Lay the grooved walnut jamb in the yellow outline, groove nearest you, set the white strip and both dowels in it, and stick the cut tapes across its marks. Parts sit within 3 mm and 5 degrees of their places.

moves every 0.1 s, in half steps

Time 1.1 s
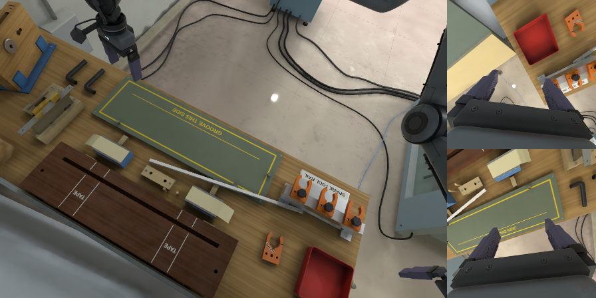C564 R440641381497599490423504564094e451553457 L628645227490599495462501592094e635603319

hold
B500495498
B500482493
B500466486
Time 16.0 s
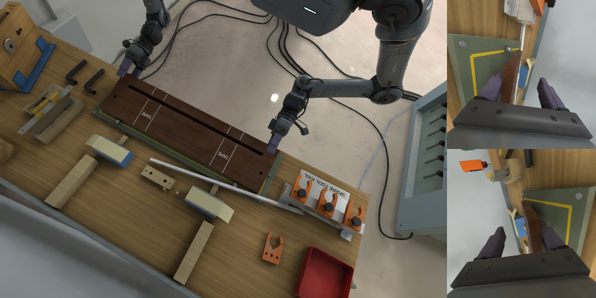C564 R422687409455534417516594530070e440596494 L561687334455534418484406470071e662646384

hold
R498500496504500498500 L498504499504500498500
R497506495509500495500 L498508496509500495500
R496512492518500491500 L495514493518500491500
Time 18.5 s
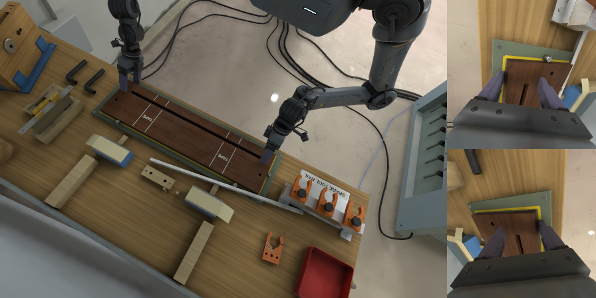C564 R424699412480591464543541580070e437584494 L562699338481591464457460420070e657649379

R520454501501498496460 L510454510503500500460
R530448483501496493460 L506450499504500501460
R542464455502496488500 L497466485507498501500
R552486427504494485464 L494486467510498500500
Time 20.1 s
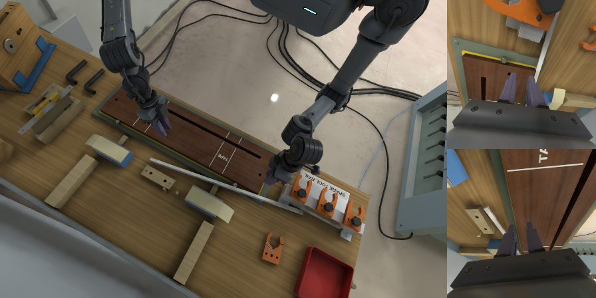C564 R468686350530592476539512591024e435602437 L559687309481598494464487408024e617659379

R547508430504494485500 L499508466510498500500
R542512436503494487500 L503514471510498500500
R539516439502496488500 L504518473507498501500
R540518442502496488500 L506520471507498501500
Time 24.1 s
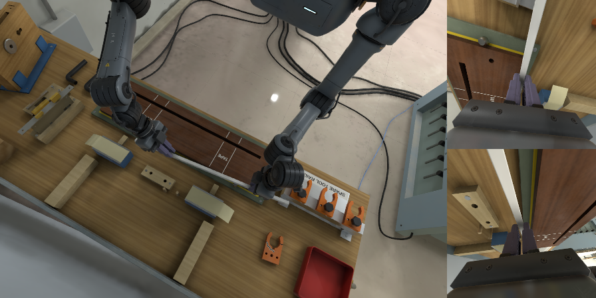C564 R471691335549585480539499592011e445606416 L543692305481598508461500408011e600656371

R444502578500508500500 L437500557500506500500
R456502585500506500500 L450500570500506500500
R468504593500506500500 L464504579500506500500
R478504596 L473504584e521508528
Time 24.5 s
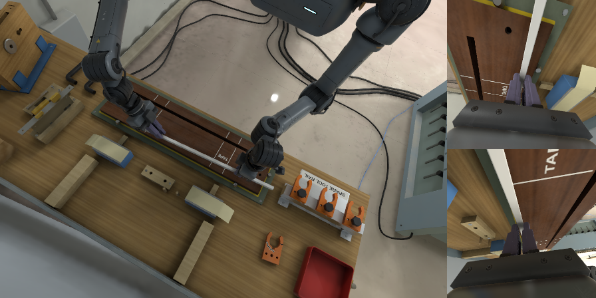C564 R462692355548585477544499590011e437606436 L533693320481598509457500410011e600657377

R481504596500504500500 L477504585500504500500e524508525
R482504594500504500500 L477504582500504500500e522508526
R481504596500504500500 L476504583502504501500e518506525
R484504593500504500500 L477504582502504501500e518504522
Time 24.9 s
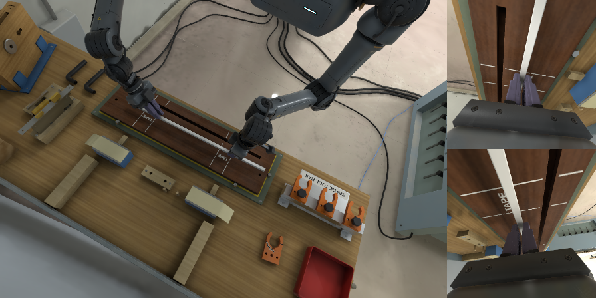C564 R458692376547585475547500588011e433603457 L527694339481598509454499411011e605658382

R488508578 L484508570e516504521
R495512560500502500500 L494512557501502498500e516504521
R502512545 L500512541
R502510533 L502510533500500500500
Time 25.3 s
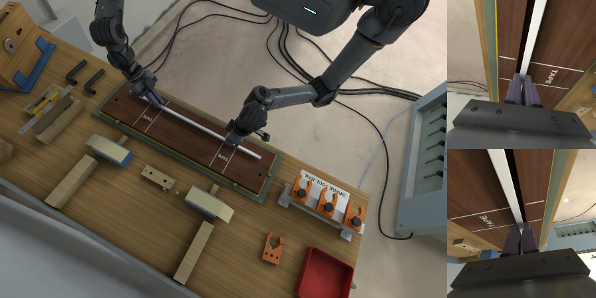C564 R457695388547585475548500588011e433600470 L526696351481598510452500412011e609659387

R500506518 L500506518
hold
hold
hold
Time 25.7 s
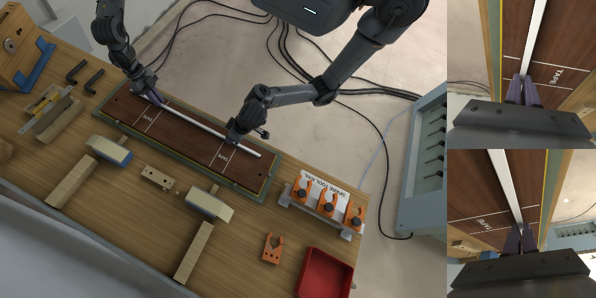C564 R457695390547585475548500588011e433599472 L526697352481598510452500412011e610659388

hold
hold
R500504497 L500502497
R499506494 L501506496
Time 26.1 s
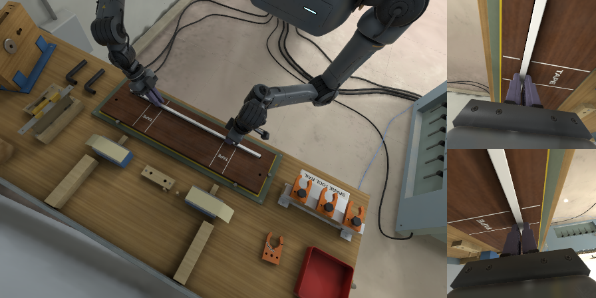C564 R457696390547585475548500588011e433599471 L526697352481598510452500412011e610659388

R498508496 L500508497
R498508499 L500508500
R500506500499500502500 L500508500
R500508500
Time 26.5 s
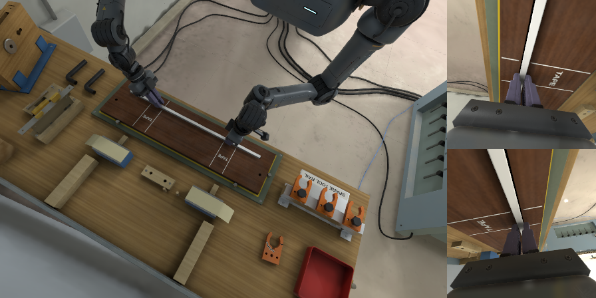C564 R457697389547585475547500588011e433600471 L526698352481598510453500412011e609659389

hold
hold
L498502499
L498500499
hold
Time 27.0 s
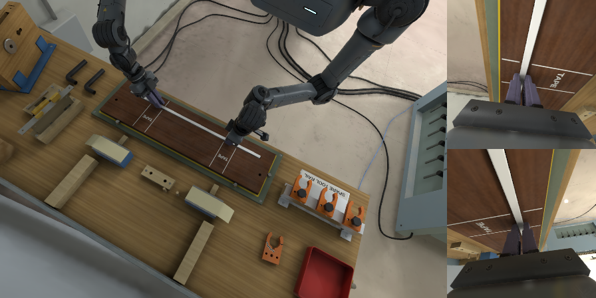C564 R457698389547585475547500588011e433600471 L526699352481598510453500412011e609659390

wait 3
R497498497
hold
hold
R497498497500500500510 L498500499499500502510
R497498497500500500509 L498500499499500502509
hold
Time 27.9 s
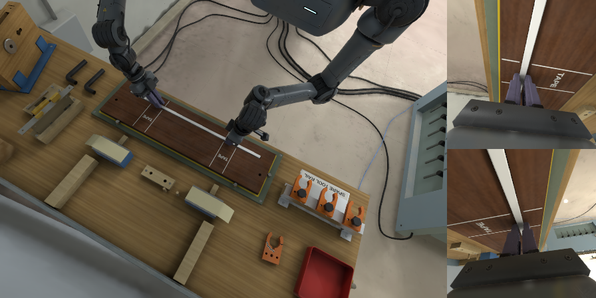C564 R457698389547585475547500588011e433601470 L526699352481598510452499412011e609659390

hold
hold
hold
hold
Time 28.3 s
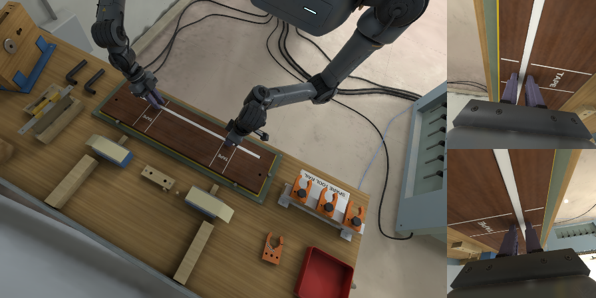C564 R457697389547585475547500588020e433600470 L526699352481598509453499412020e609659391

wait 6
R502502501
hold
hold
hold
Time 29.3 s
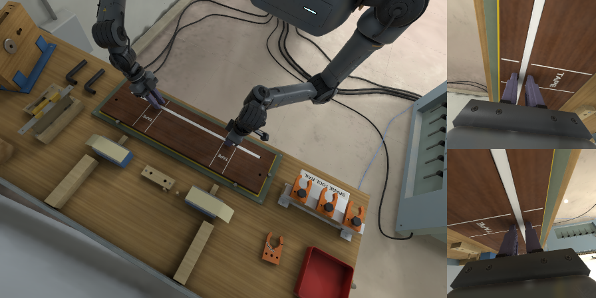C564 R457698389547585475547500588020e433601470 L526699352481598509453499412020e609659391

R500482500 L500482500
R500462497500498503504 L498464499498502499504
R495454488498492509500 L490454487494508498500
R492456475496484515500 L480454474490518497500
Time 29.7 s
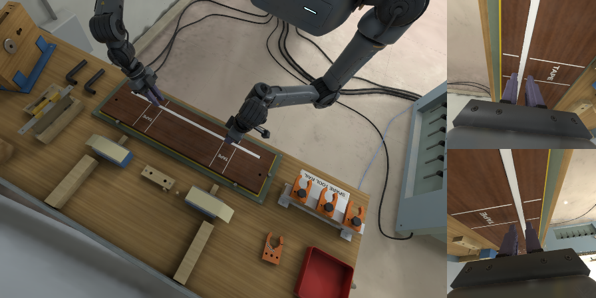C564 R457691388545586476545502589020e432598471 L526693351482598508450498413023e610659384

R489468457491470526500 L464470455482532493500
R484486440490458538500e493498440 L452490442474544491500
R483494432489454542500e494500428 L445496434471550492500
R482494431487452544500 L445496432469552490500
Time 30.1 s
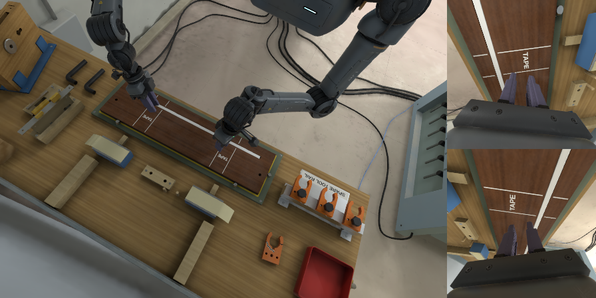C564 R453687376528594479516517597024e431597460 L516689339488599495426488434024e602656372

R483494432487452544500 L444496433469552490500
R482494431487454544500 L442498435469550490500
R480492429487454544500 L442496435471550492500
R482492428489452542500 L441496433471552492500
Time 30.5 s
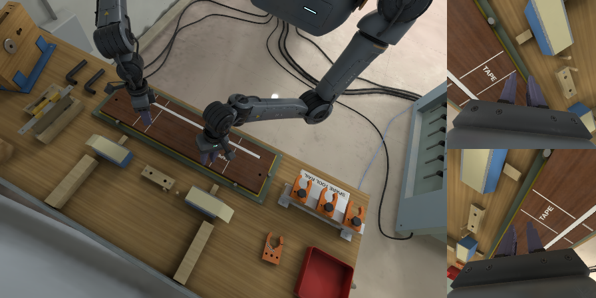C564 R449685361504597476473524593024e432597447 L503688324491597476406484470024e592651363

R483492429487452544500 L441496433469552490500
R483492429487454544500 L442498435468550492500
R486498432489456542500 L443504437471548494500
R486504435488458540500e507498467 L447510441472546493500e474478478
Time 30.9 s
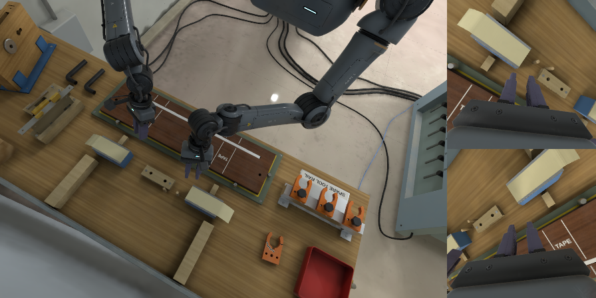C564 R446684345483592465435516575024e434598437 L490688310485590459401489511024e586645355

R487508437488460537500 L449512445475544493500e474478481
R486508445491464534500 L451514452477540494500
R491506457493472525500 L464512462483530496500
R496504473494482516500 L478508477488520498500
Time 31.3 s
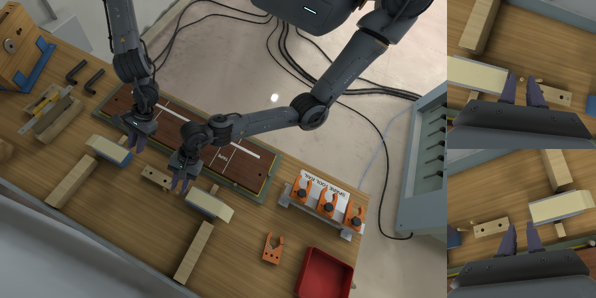C564 R443685333472584453416502554024e435598431 L480690299477583450408499540024e580640351

R499504489496492507500 L489504491
L497502497497502500500
hold
L500500500500500500500
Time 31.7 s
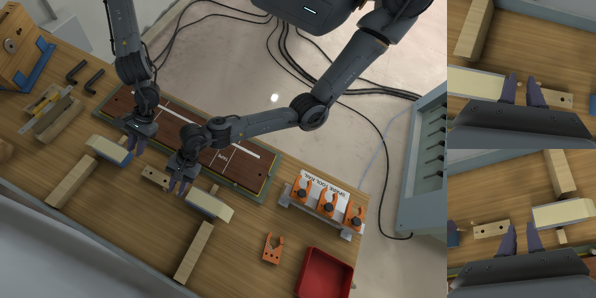C564 R443686331471582451414500551024e435598431 L479691298475582448410500544024e580639350

hold
hold
L502512501
L502524501
L502530501
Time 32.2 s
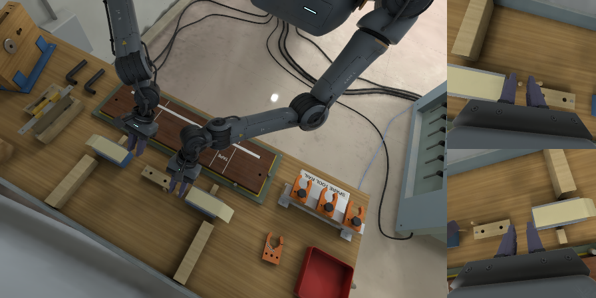C564 R443686332471582451414500551024e435598431 L479693298475582448410500544024e580640350

L499530502
L500528500
L500522500
hold
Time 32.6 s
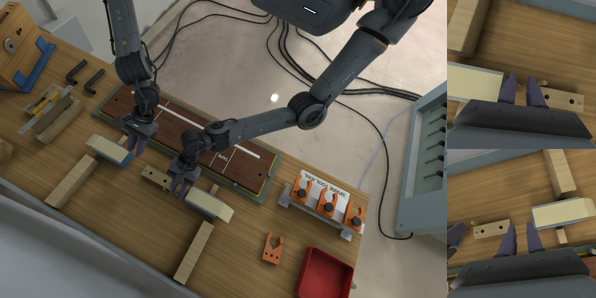C564 R443686332471582451414500551024e435598431 L479699298475582448410500544024e579640351

L500502500
L500500500501500498476
hold
hold
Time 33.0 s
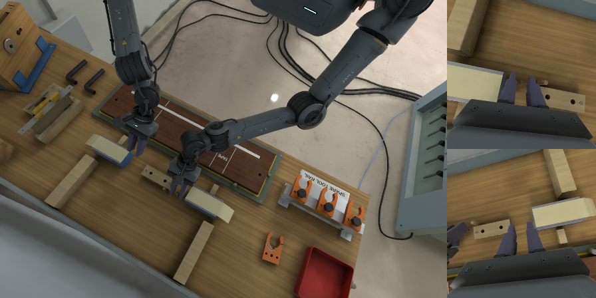C564 R443686332471582451414500551024e435598431 L479700298475582449410500544024e578639351

hold
hold
hold
hold
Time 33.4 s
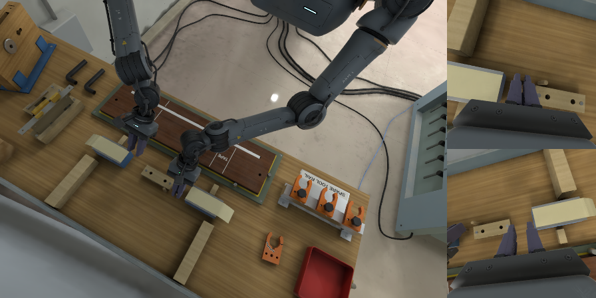C564 R443686332471582451414500551024e435598431 L479700298475582449410500544008e578639351

hold
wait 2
L500482500
L500460500
L501438498
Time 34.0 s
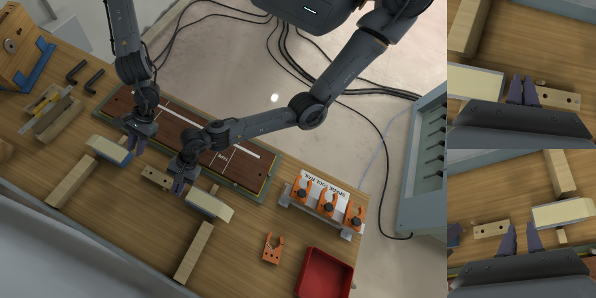C564 R443686332471582451414500551024e435598431 L479696299475582449410500544008e579640350

L510428500
L541444507501494498500
R503500497 L574468517504488498500
R514504486500498500500 L596488522506486499500
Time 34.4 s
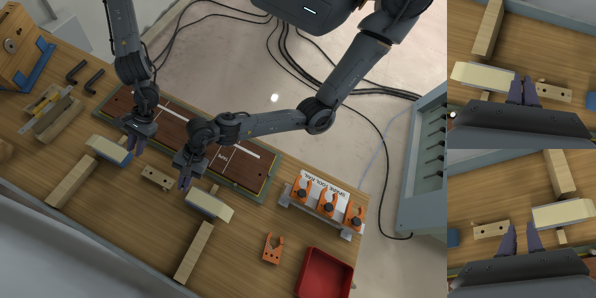C564 R443686331471582451414500551024e435598431 L487683300478583449408500540008e588642348

R527506470 L605498524507484498500
R541508453 L607502523505482497500
R552510439 L607502523505482497500
R559512432 L609504522507484498500
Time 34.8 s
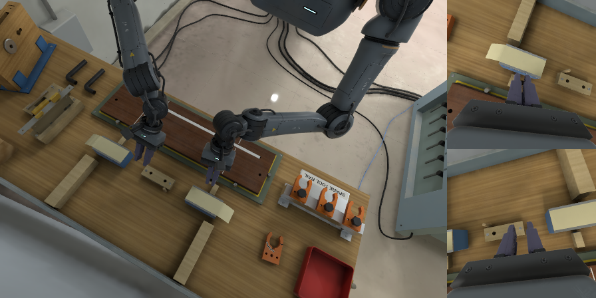C564 R451687322472582451413500550024e441601421 L510683306485585450404500529008e607648349

R559510432 L607504523507484498500
R557510433 L607504523507482498500e585504507
R555512436 L605504524505484497500e583498506
R545510449 L596508522505486497500e578496512
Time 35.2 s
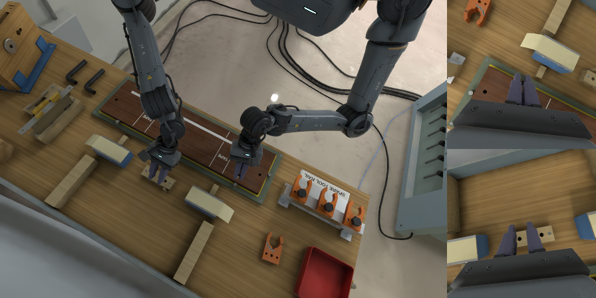C564 R463690307472582451413500550024e452605406 L534683311491588453402500517008e626649351

R533506463 L586514519504486498500
R515502481499500502500 L570524519504488498500
L560530515504490498500
L547528512504492498500
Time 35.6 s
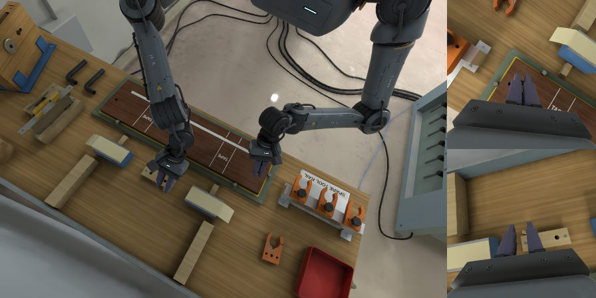C564 R468691302471582450414500550024e457606401 L550688314497589455400500508008e640648355

L534524509503494500500
L519512502
hold
hold
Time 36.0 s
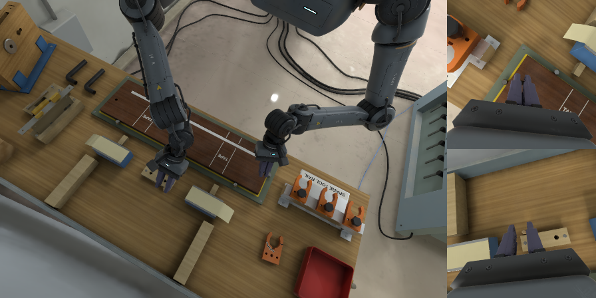C564 R468691302471582450413500550024e457606401 L555691315498590456400500506008e644648358

hold
hold
hold
R498512499501500498500
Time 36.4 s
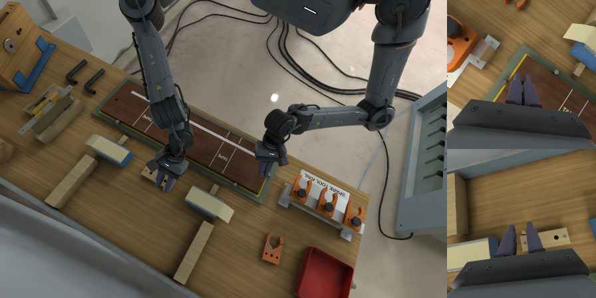C564 R468691302471582450413500550024e457606401 L555691315498590456400500506008e644648357

R496524499
R497532500
R502532501
R502528501
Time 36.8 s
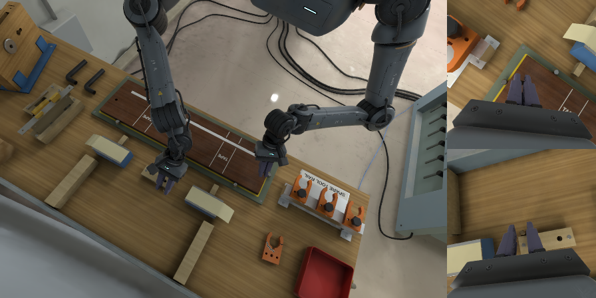C564 R467698302472582451413500550024e459609401 L555691316498590456400500506008e644648357

R500522500
R500512500
hold
hold
R500500500502500501476
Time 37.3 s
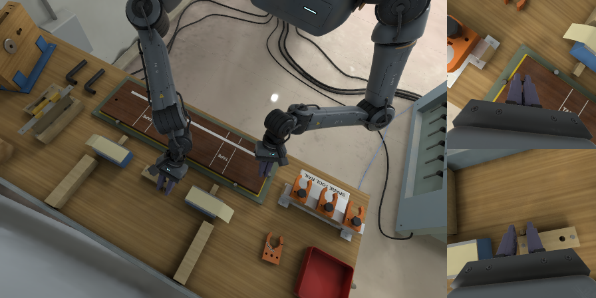C564 R467700302472582451413500550024e460610401 L555691315498590456400500506008e644648357

hold
hold
hold
hold
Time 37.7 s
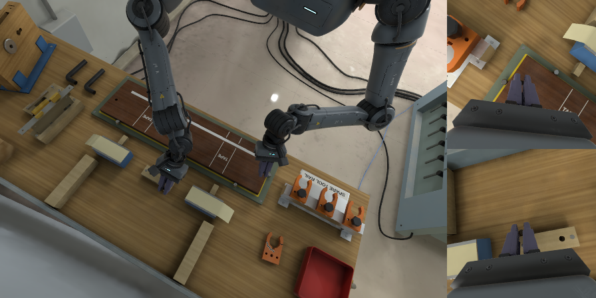C564 R467700302471582451413499550009e460610400 L555691315498590456400500506008e644648357

hold
hold
hold
R500482500
R498462499
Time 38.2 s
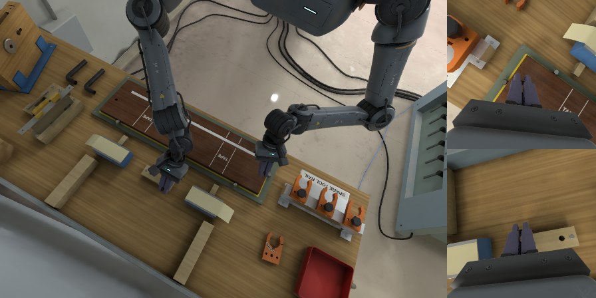C564 R468699302471582451413499550009e460609400 L555691316498590456400500506008e644648357

R496440499
R495430506501500498500
R480442530501494498500
R462464559503490500500
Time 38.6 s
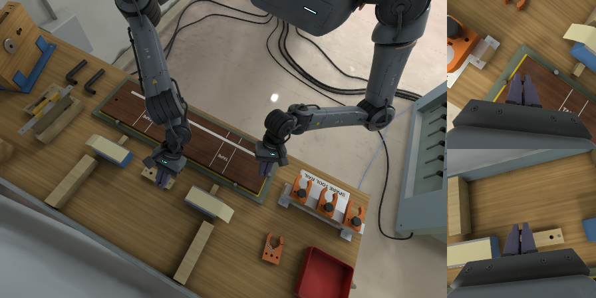C564 R466685304473583451413500549009e453603404 L555691315498590456400500506008e644648358

R450486580504486498500
R447498586504484498500e436476584
R446502588504484498500e443472585
R446500588507484498500e452476587
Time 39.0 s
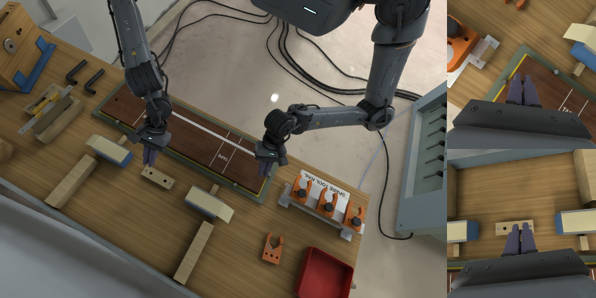C564 R454683323478584450408499539009e439598422 L555691316498590456400500506008e644648358

R446500588507484498500e459480591
R446502588504484498500e466480591
R446502588504484498500
R446500588504484498500
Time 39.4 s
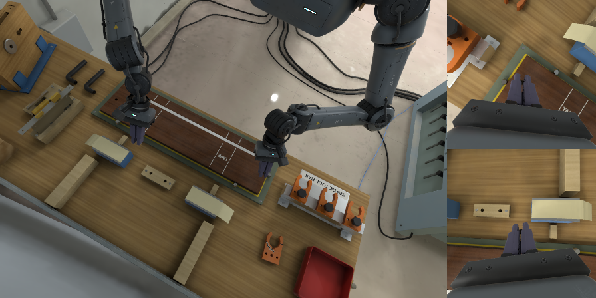C564 R442683342485586452404499527009e431593442 L555691316498590456400500506008e644648358

R446500588504486498500 L500500500
R446500588504486498500
R446502588504484498500
R446502588504484498500
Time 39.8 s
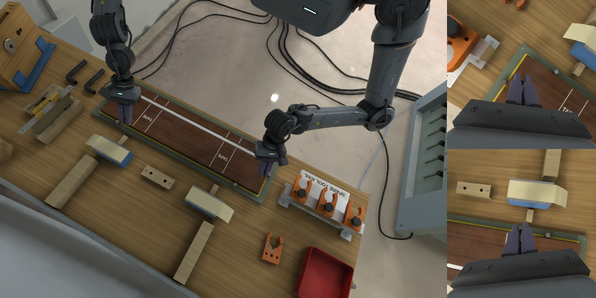C564 R431683362492588453401499515009e429589462 L555691316498590456400500506008e644648357

R447504586506484499500
R450506580506486499500
R457512568504488498500
R465516559503490500500
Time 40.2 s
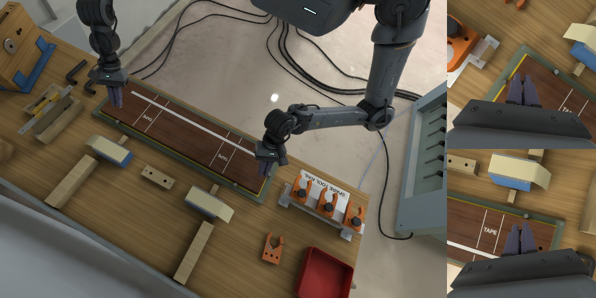C564 R420685379498589455400500505009e431586475 L555691316498590456400500506008e644648357

R468522551503492500500
R469524547503492500500
R474522541501492498500
R481518533501494498500
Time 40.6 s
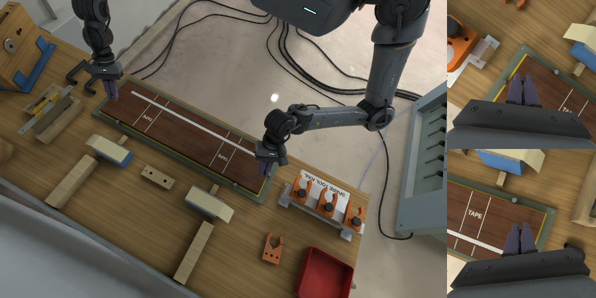C564 R413690390501590457400501498009e432585480 L555691316498590456400500506008e644648357

R490510518
hold
hold
hold
hold
